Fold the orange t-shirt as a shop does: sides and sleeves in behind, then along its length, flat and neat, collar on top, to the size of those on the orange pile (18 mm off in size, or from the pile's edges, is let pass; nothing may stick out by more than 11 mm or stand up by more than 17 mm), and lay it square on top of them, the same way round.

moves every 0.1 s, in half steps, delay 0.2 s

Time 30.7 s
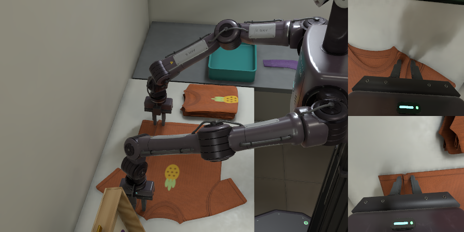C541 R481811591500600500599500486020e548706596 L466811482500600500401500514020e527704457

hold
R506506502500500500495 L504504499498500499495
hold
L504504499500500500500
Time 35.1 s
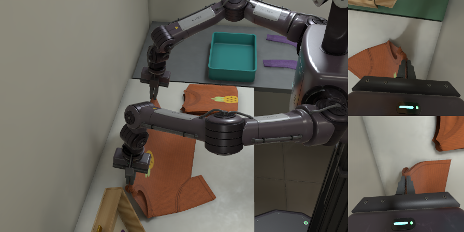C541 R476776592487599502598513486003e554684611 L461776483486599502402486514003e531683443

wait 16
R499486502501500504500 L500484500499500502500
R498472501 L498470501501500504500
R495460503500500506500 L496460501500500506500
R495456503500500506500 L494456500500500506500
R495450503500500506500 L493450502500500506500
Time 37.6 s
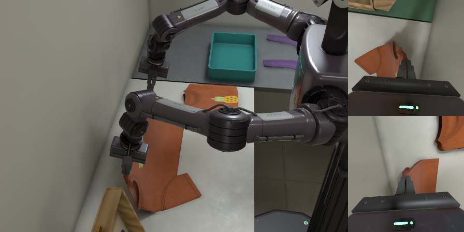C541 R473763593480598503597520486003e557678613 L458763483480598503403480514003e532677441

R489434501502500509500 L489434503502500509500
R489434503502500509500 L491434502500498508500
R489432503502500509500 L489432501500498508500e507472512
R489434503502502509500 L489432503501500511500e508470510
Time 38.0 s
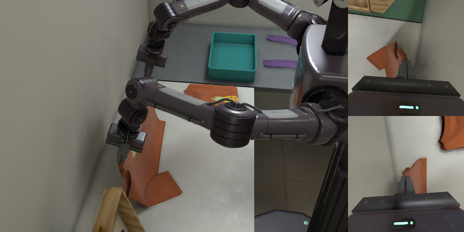C541 R470749593474597504596526487003e559671613 L455749484474596504405474514003e535672439

R489434503500500508500 L489434503501500511500
R491436502499500510500 L489436501502500509500
R491440502502500509500 L489440501502500509500
R491442504502500509500 L491442502502500509500
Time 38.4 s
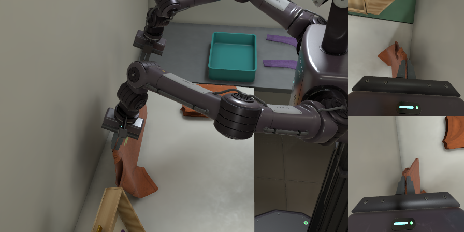C541 R467737594469595505594532487003e561665612 L452736484468595504406468513003e537665439

R491446502502500509500 L491446502500500506500
R493450502502500507500 L493450502500500506500
R493454502500500506500 L493454502500500506500
R496462501500500506500 L494460500500500506500
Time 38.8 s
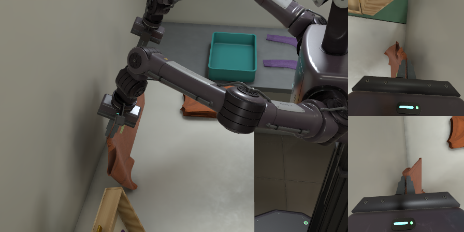C541 R464722594462592505591538487003e563661611 L449722484462592505408462513003e539661441

R498468501 L498468499500500506500
R499480502501500502500 L500480500
hold
hold
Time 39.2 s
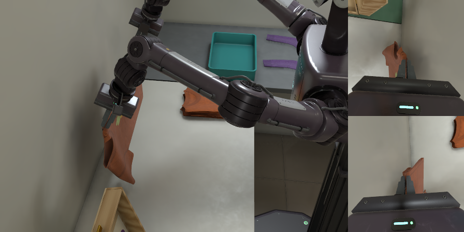C541 R462714595459591506590542487003e563658609 L448714485458591506410458513003e540658442

hold
hold
R504498499
hold
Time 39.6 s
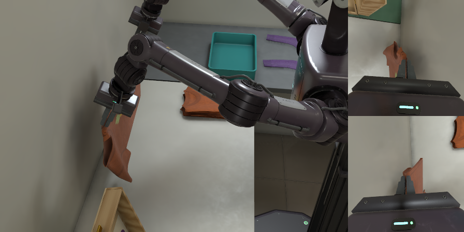C541 R462713595458591506590542488003e563658609 L447713485458591506410458513003e540658442

hold
hold
hold
hold
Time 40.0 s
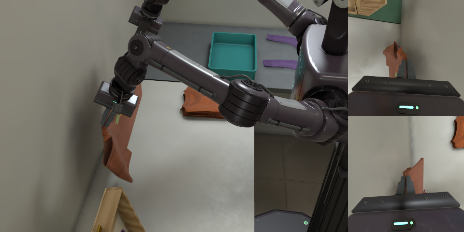C541 R462713594458591506590542488003e563658609 L447713485458591506410458513003e540658442

hold
hold
R508512500 L508512500
R513524499 L513524499
R513528499 L513528497
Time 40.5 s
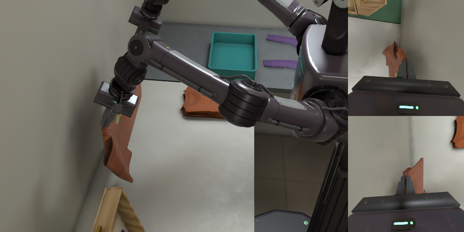C541 R462713594458591506590542488003e563658609 L447713485458591506410458513003e540658442

R515526498 L515526498
R524526496e508506517 L524526496
R533524494 L533524494
R536520495 L537522493e508504477
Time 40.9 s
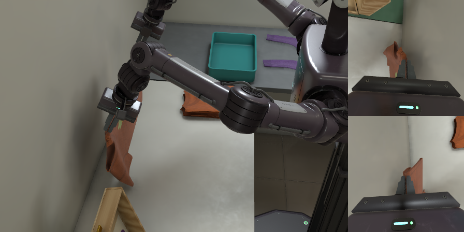C541 R464719594458591506590542488003e564660613 L449719485458591506410458513003e540660438

R537520493 L537522493
R536522495 L535522495
R536526495 L535524495
R537530493 L537528493
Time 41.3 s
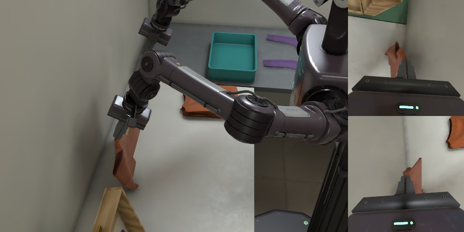C541 R470724593458591506590542488003e568661619 L455724483458590506410457513003e543662431

R541534495499500502500 L541534493
R543538493 L543536493
R543538493 L543536493499500502500
R541538493 L541538493
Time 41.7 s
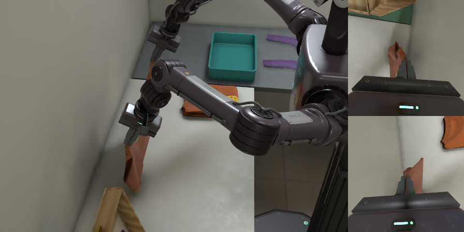C541 R479731592458590506590543488003e572664625 L464731482458590506410457513003e545665425

R541538493e512512516 L541538493
R541538495501500502500e513510514 L541538493502500501500
R541536495 L541538493501500502500
R543536493 L543538493e511512482
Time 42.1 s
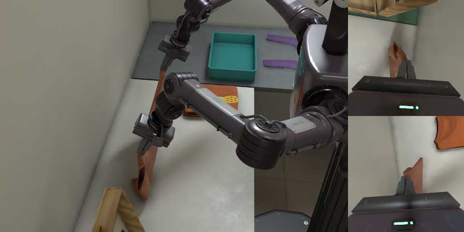C541 R488740590457590506589543488003e576667630 L473740481457590506411457513003e548669419

R543536493 L543538493
R541538495499500502500 L541536495
R541538495 L541538493
R541538493 L541536493499500502500
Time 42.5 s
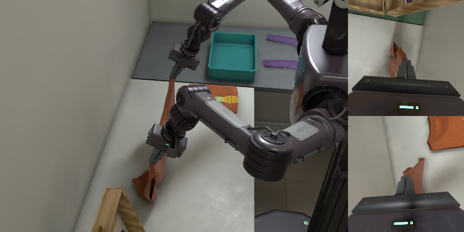C541 R497748589456590506589544488003e579670634 L482748479456590506411456513003e551672413

R541538493 L541536493
R541538493499500502500 L541538493
R539534494 L537536493501500502500
R526520497 L524520496
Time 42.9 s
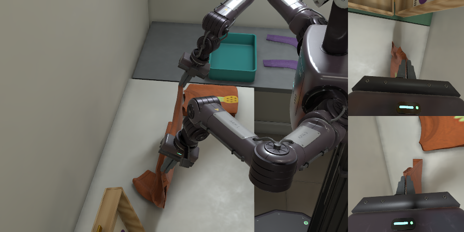C541 R504756587456590506589545488003e582674637 L489756478456589506411455513003e554677409

L511504499
R502500501
hold
hold
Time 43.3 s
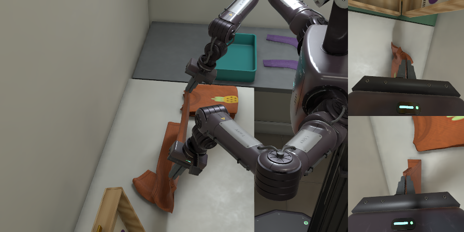C541 R510762586455589506588545488003e583677639 L496762477455589507412454512003e556680407

hold
R502498501 L500498500
R500498500
hold
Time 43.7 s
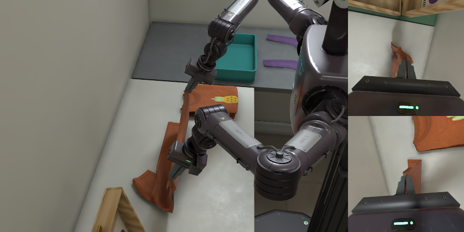C541 R510762586455589506588545488003e583677639 L496762477455589507412455512003e556680407

hold
hold
hold
hold
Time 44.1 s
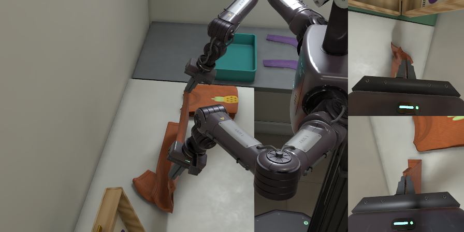C541 R510762586455589506588545488003e583677639 L495762477455589507412455512003e555680407

R502498501
hold
hold
hold
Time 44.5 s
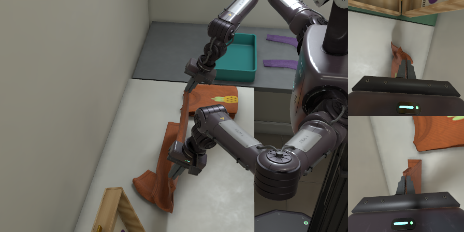C541 R510762586455589506588545488003e583677639 L495762477455589507412454512003e555680407

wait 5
R515506498501500502500e499496498 L515506498
R528514495 L528514495499500502500
R535516495 L535518493e508504492
R535518495 L535518493
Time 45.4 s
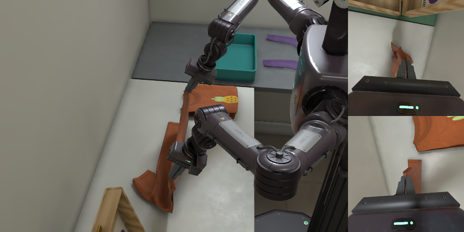C541 R511763586455589506588545488003e583676639 L496763477455589507412455512003e556680407

R535518495499500502500 L533516494499500502500
R534520497 L532518496501500502500
R532522496501500504500 L534522497501500504500
R533526494500502506500 L535526493501500504500e514530485
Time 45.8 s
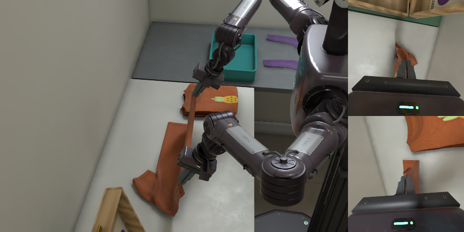C541 R518767585454589506588546488003e585678640 L503767475454589506412454513003e558682404

R535528493500502506500 L535528493500500506500e517534484
R535528493501500504500e504526507 L535530493500500506500e518532486
R535528495501500504500e509536511 L533528494500500506500e520530487
R535530495502500507500 L533528494500500506500
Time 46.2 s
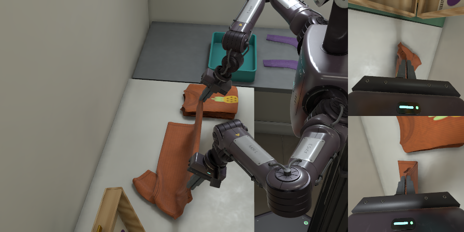C541 R525773584451587507586549487003e587682642 L511773474451587507414451512003e562687401

R535530495502500507500 L535528495501500504500
R535528495500500506500e518532509 L535530495503500505500
R535528495500500506500e525538513 L535530495502500507500e540526482
R535530493500498506500e526534511 L536528495500500506500e542526482
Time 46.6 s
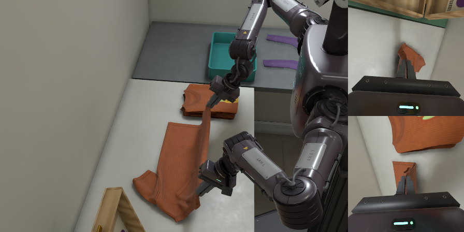C541 R532780583448585508584553488003e588688644 L518780473448585507416447512003e568693398

R535528493500498506500e530530510 L535526495500500506500e544518483
R535528495500500506500e538532512 L532528496502500507500e545510485
R531526494500500506500e542528512 L530526496502500507500e536510489
R527524493500500506500e539518511 L528522497502502507500e523512492
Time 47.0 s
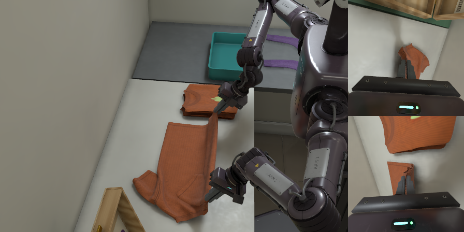C541 R540786581444583508582556489003e594696646 L525786472444583508418444512003e577698394

R525520492500500506500e521512506 L524520496502502507500
R522518496500500508500 L521520493500500508500
R518518495500498508500e484514491 L520518495500500508500
R515516498500498508500e493544494 L519518497500500506500
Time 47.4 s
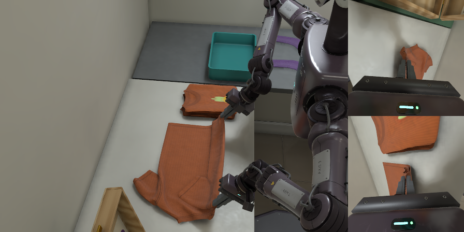C541 R546792580441580509580560489003e601701648 L531792471441580509420441511003e583700392

R521518498502500509500e491560489 L521518498502500507500
R523520498502500509500e475566479 L526520495502500509500e479540515
R523520500502502509500e469560475 L524522494500498508500e481544516
R517518498502502509500e473550478 L520522495500498506500
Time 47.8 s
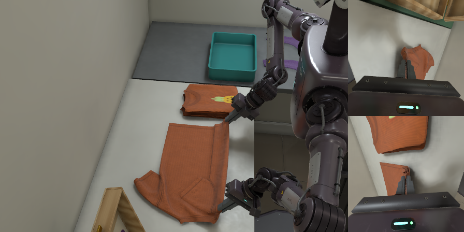C541 R550796579438578508577562489003e599708647 L535796470438578509423437511003e579705394

R515518500502502507500e481542480 L516518496500500506500
R515518498500500506500e492538483 L516516496500500506500e495530511
R515516498500500506500e502536486 L518518496500498506500e500530508
R515516498e506536485 L517518498500500506500e499528510
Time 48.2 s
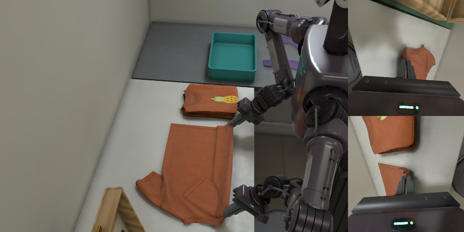C541 R555801579434575509574567490003e594719642 L540801469434574510426433511003e575713397

R518518496501502504500e513534489 L517518498501500504500e500526508
R516518496500500506500e527534493 L515518498501500504500e502526509
R513514499501500504500e528524497 L513512497501500504500e502520507
R508506502 Le501508502
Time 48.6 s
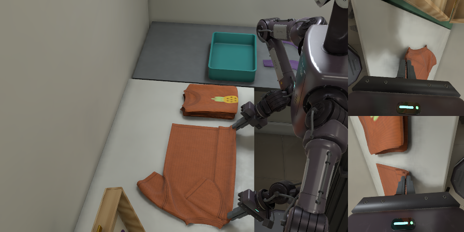C541 R558806578432572510572569490003e596727639 L544806469431572510429431510003e576719399

hold
L500500500
hold
hold
